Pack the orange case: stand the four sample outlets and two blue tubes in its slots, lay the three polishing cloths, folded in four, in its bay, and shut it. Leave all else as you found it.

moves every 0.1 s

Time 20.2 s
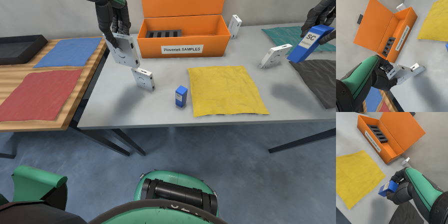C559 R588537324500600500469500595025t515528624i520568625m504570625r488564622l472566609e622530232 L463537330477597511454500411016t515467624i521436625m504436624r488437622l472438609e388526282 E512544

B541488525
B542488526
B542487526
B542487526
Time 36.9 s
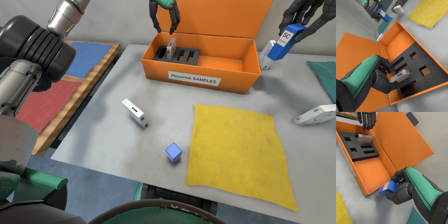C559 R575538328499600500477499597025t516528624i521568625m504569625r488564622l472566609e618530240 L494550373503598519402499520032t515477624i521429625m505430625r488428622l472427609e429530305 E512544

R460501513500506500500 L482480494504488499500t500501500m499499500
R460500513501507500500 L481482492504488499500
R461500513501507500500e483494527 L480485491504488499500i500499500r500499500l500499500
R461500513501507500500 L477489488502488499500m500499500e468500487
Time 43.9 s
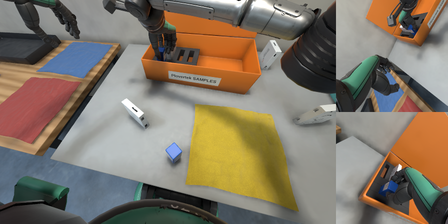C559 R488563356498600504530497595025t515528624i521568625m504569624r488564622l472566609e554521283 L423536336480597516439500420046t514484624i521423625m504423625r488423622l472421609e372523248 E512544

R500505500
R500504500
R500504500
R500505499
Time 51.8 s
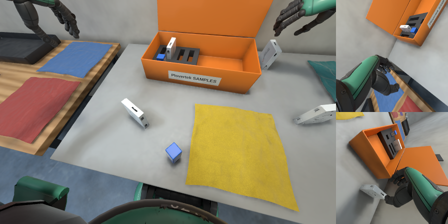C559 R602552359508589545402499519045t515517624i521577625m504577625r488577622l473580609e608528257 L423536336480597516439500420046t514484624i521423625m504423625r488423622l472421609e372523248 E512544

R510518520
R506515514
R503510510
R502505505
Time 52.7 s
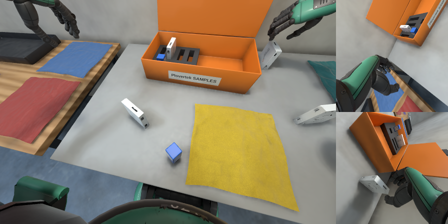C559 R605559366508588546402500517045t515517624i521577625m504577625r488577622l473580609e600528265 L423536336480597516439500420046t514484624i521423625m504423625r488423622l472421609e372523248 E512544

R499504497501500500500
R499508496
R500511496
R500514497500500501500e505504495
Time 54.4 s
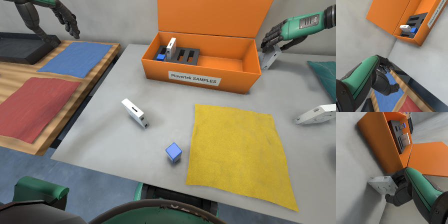C559 R604570364508588547402500517038t515521624i521573625m504574625r488573622l473576609e604533262 L423536336480597516439500420046t514484624i521423625m504423625r488423622l472421609e372523248 E512544

Rt501506499i500496499m500497499
Rt500499501i500499500m500498500r500498500l500499500
Rr500497500l500496500
Rt500505499i500497500m500498500
Rt499500500i500501500m500499500
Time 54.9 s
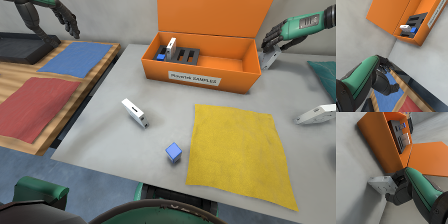C559 R604570364508588547402500517032t516524624i521570625m504572625r488570622l473572609e604533262 L423536336480597516439500420046t514484624i521423625m504423625r488423622l472421609e372523248 E512544

Rt500506499i500498500m500498500
Rt500499501m500498500
Rt500503500m500499500
Rt500497500m500499500
Rt499500500r500497500l500497500
Rt500505499i500498500m500498500
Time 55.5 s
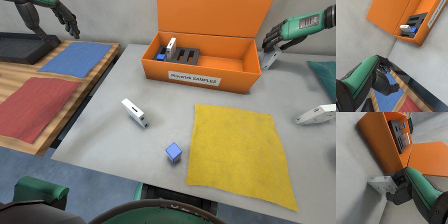C559 R604570364508588547402500517028t515526624i521568625m504569625r488569622l473571609e604533262 L423536336480597516439500420046t514484624i521423625m504423625r488423622l472421609e372523248 E512544

Rt500499500i500500501m500500501
Rt501505499i500497499m500498499
Rt500498501i500499500m500498500
Rt500503499i500497499m500498499
Rt500498501i500500501m500499501r500498500l500498500
Rt500501500m500499500
Rt500507499i500497500m500498500
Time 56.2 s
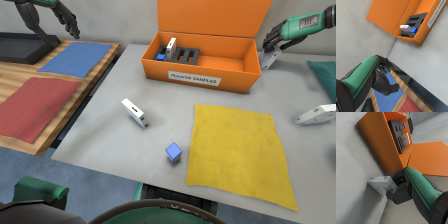C559 R604570364508588547402500517022t515529624i521566626m504566625r488565622l473567609e604533262 L423536336480597516439500420046t514484624i521423625m504423625r488423622l472421609e372523248 E512544

Rt500501500i500499500m500499500
Rt500504499i500496499m500498499r500498500l500498500
Rt501509498i500493498m500497499r500495500l500495500
Rt501514495i500491497m500496498
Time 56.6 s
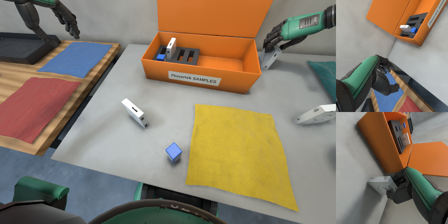C559 R604570364508588547402500517017t515532624i521564625m504564625r488563622l472565609e604533262 L423536336480597516439500420046t514484624i521423625m504423625r488423622l472421609e372523248 E512544

Rt501514496m500496499r500498499
Ri499492498m500496499r500497499l500498500
hold
Rr500498499
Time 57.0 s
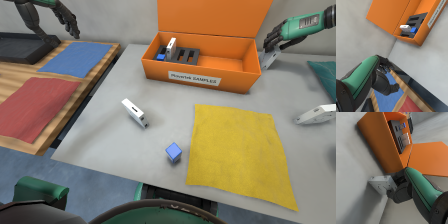C559 R604570364508588547402500517015t516533623i521564625m504563625r487562622l472561609e604533262 L423536336480597516439500420046t514484624i521423625m504423625r488423622l472421609e372523248 E512544

Rr500498499
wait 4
R500495500
R500490500
R500482498
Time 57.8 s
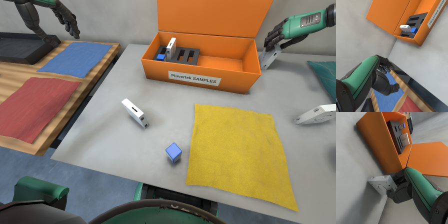C559 R604569364508588547402500517015t516533623i521564625m504563625r487562621l472561609e603533262 L423536336480597516439500420046t514484624i521423625m504423625r488423622l472421609e372523248 E512544

R499476496
R498471490500501499500
R496468485t499513496i500491497
R496467480500501499500
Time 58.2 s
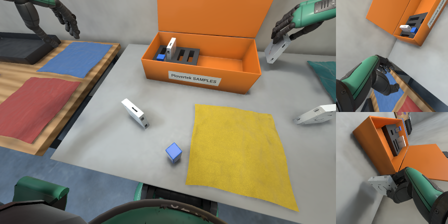C559 R604558361509588546402501518015t516533623i521564625m504563625r487562621l472561609e607530258 L423536336480597516439500420046t514484624i521423625m504423625r488423622l472421609e372523248 E512544

R495467479500501499500
R495469478499502499500e515488480
R494469479
R491473483499501500500
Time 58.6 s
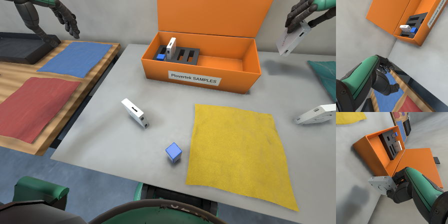C559 R602547353511588546402502520015t515533624i521563625m504563625r487562621l472561609e613525250 L423536336480597516439500420046t514484624i521423625m504423625r488423622l472421609e372523248 E512544

R485477488500501500500
R477485496
R470493504
R465498510
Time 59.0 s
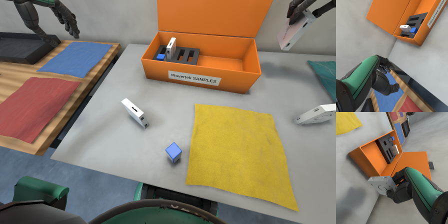C559 R593539350512588546402502521015t515533624i521563625m504563625r487562621l472561609e614524249 L423536336480597516439500420046t514484624i521423625m504423625r488423622l472421609e372523248 E512544

R463499511
R463499511
R464499511500500500500e490496513
R463500511e489495514
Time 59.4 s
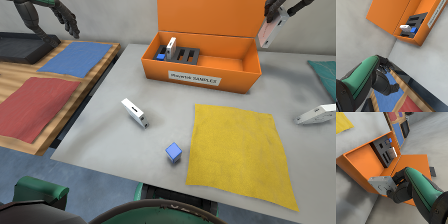C559 R579538355512588545402502521015t515533624i521563625m504563625r487562621l472561609e610523254 L423536336480597516439500420046t514484624i521423625m504423625r488423622l472421609e372523248 E512544

R463499511e488496514
R463500511e487498514
R464499511
R464500511
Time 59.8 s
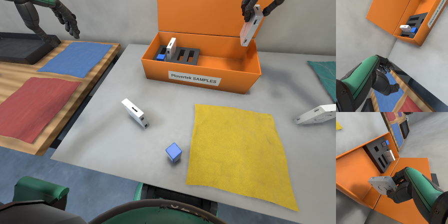C559 R564539359512588545402502521015t515533624i521563625m504563625r487562621l472561609e605522260 L423536336480597516439500420046t514484624i521423625m504423625r488423622l472421609e372523248 E512544

R464500511
R463499511
R463499511
R463499511e480493515
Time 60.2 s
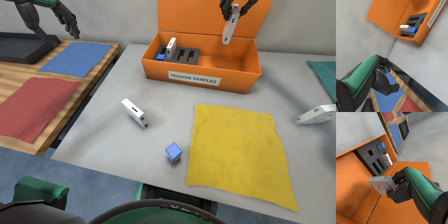C559 R549539364512588545402502521015t515533624i521563625m504563625r487562621l472561609e597521267 L423536336480597516439500420046t514484624i521423625m504423625r488423622l472421609e372523248 E512544

R464500511
R464499511
R463499511
R463499511
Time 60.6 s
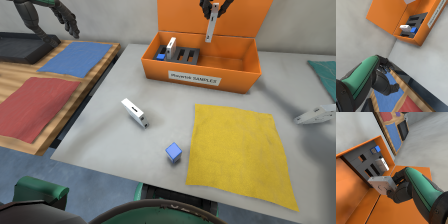C559 R536539368512588545402502521015t515533624i521563625m504563625r487562621l472561609e588519273 L423536336480597516439500420046t514484624i521423625m504423625r488423622l472421609e372523248 E512544

R463499511t498514495i500492498
R464499510
R465501510
R470507509e476497507
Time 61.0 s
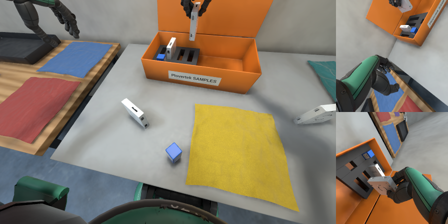C559 R519539373512588545402502521015t515533623i521563625m504563625r487562621l472561609e576518279 L423536336480597516439500420046t514484624i521423625m504423625r488423622l472421609e372523248 E512544

R477514507
R488524503
R495532501
R500533500
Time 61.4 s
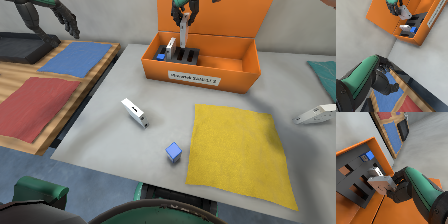C559 R513548375512588545402502521015t515533623i521563625m504563625r487562621l472561609e572521280 L423536336480597516439500420046t514484624i521423625m504423625r488423622l472421609e372523248 E512544

R501528500
R500520499
R499513499
R500506499
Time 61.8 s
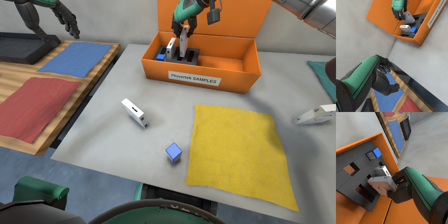C559 R513556375512588546402502521015t515533623i521563625m504563625r487562621l472561609e573526280 L423536336480597516439500420046t514484624i521423625m504423625r488423622l472421609e372523248 E512544

R500503499
hold
hold
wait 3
R500498500t500514496
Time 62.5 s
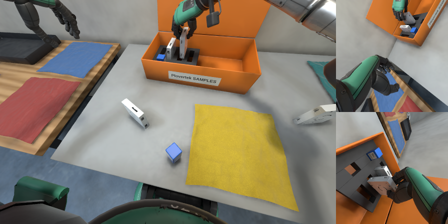C559 R513558375512588545402502521015t515533623i521563625m504563625r487562621l472561609e574526280 L423536336480597516439500420046t514484624i521423625m504423625r488423622l472421609e372523248 E512544

hold
hold
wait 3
R499500500500501500500
R498501500
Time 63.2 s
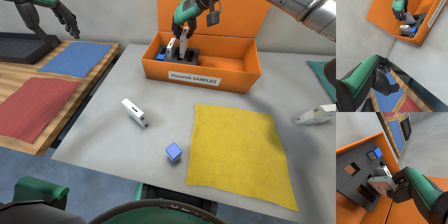C559 R513558375512588545402502522015t515533624i521563625m504563625r487562621l472561609e573526280 L423536336480597516439500420046t514484624i521423625m504423625r488423622l472421609e372523248 E512544

R496502500499501501500
R496503500499501501500
R496502500499502501500
R498501500500502501500
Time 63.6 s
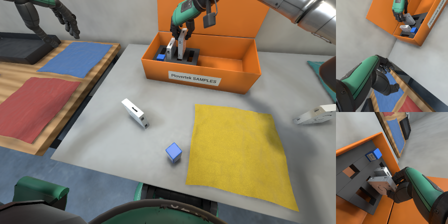C559 R511559375512589544403501523015t515533624i521563625m504563625r487562621l472561609e572527280 L423536336480597516439500420046t514484624i521423625m504423625r488423622l472421609e372523248 E512544

R499501500
hold
hold
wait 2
R499500499
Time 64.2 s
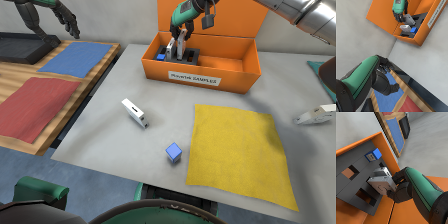C559 R511559376511589544403500524015t515533624i521563625m504563625r487562621l472561609e572527280 L423536336480597516439500420046t514484624i521423625m504423625r488423622l472421609e372523248 E512544

R499502499
hold
R500502500
R500502500
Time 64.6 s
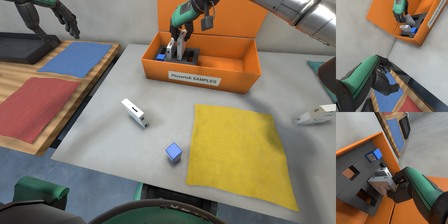C559 R510560375512589544403501524015t515533624i521563625m504563625r487562621l472561609e572527280 L423536336480597516439500420046t514484624i521423625m504423625r488423622l472421609e372523248 E512544

R500503500
hold
R500502499
R500502499
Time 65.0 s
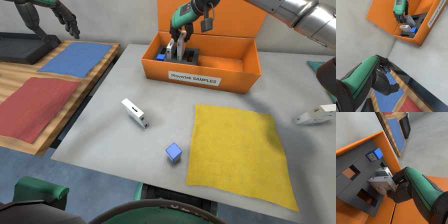C559 R510561376512589544403501524015t515533624i521563625m504563625r487562621l472561609e572528280 L423536336480597516439500420046t514484624i521423625m504423625r488423622l472421609e372523248 E512544

R500502500
R500503500
R500504500
R500504499
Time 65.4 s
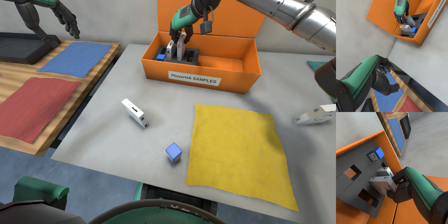C559 R510563376511589544403501524015t515533624i521563625m504563625r487562621l472561609e573529280 L423536336480597516439500420046t514484624i521423625m504423625r488423622l472421609e372523248 E512544

R500504500
R500504500
R500505500
R500504499e501499500
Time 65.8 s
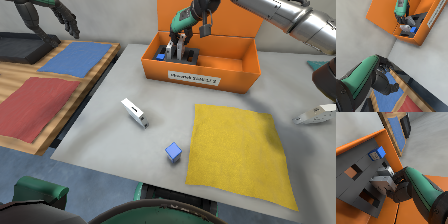C559 R510565376511589544403500524015t515533624i521563625m504563625r487562621l472561609e573530280 L423536336480597516439500420046t514484624i521423625m504423625r488423622l472421609e372523248 E512544

R500505499e501499500
R500504500
R500505500
R499504500
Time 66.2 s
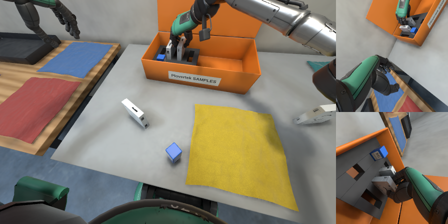C559 R510567376512589544403500524015t515533624i521563625m504563625r487562621l472561609e573530280 L423536336480597516439500420046t514484624i521423625m504423625r488423622l472421609e372523248 E512544

R499504500t501514495r501498500
R500505499
R500499500
hold
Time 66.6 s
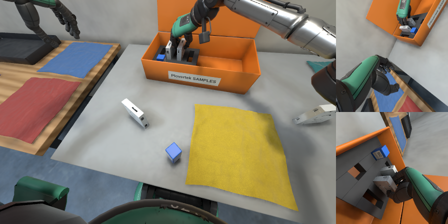C559 R511568376511589544403500524015t516533624i521563625m504563625r488562622l472561609e573531280 L423536336480597516439500420046t514484624i521423625m504423625r488423622l472421609e372523248 E512544

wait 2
R500499499
hold
Rt500509497i499495498m500498499
Rt500501500i500499500m500499500r500499500
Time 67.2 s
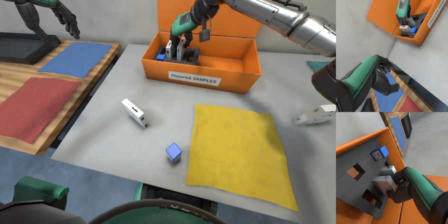C559 R510567376511589544403500524016t515532624i521563625m504563625r488562622l472561609e573530280 L423536336480597516439500420046t514484624i521423625m504423625r488423622l472421609e372523248 E512544

R501499499t500499500i500501500m500501500r500501500l500501500
Rt500499500i500502500m500502500r500502500l500502500
Rt500499500i500502500m500503500r500503500l500503500
Rt500498500i500503500m500503500r500503500l500503500
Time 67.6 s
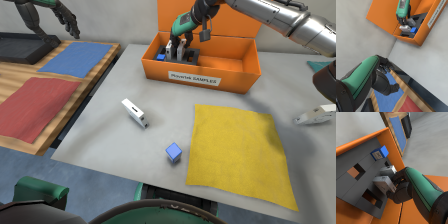C559 R511567375511589544403500524020t516531624i521566625m504565625r488564622l472563609e573530280 L423536336480597516439500420046t514484624i521423625m504423625r488423622l472421609e372523248 E512544

Rm500503500r500503500l500503500
Rm500503500
R500498500m500503500
R500495500
R500491500m500503501
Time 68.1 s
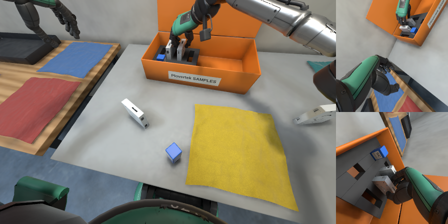C559 R511567375511589544403500524023t515529624i521568625m504567624r488567622l472566609e573530280 L423536336480597516439500420046t514484624i521423625m504423625r488423622l472421609e372523248 E512544

R500488500
R500485500t500498500m500499500r500502500l500503500
R500482500m500499500l500505500
R500479500t500498500r500501500
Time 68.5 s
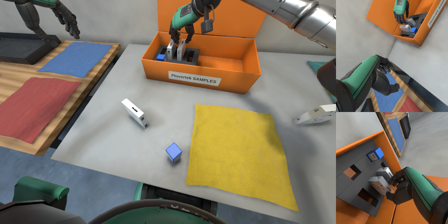C559 R511562376511589544403500524025t515528624i521568625m504568625r488568622l472567609e573527280 L423536336480597516439500420046t514484624i521423625m504423625r488423622l472421609e372523248 E512544

R500477500t500498500
R500479499
R500487499
hold
